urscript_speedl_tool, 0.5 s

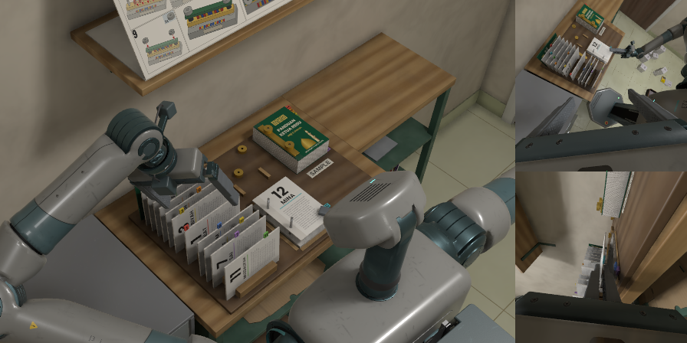R 230 1465 1189, -96 -1 27, -1 100 0, 7. L -60 1094 914, 37 89 26, 93 -33 -18, 128. Base. Camera 1512, 3 74 67, 100 -5 0

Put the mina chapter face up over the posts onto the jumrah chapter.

speedl(in_tool([0.000, 0.002, -0.002, 0.00, 0.00, 0.00]), a=5) # right
rq_move(228) # right
speedl(in_tool([0.000, 0.000, 0.000, 0.00, 0.00, 0.00]), a=5) # left
rq_move(0) # left
set_base([0.000, 0.000, 0.000])
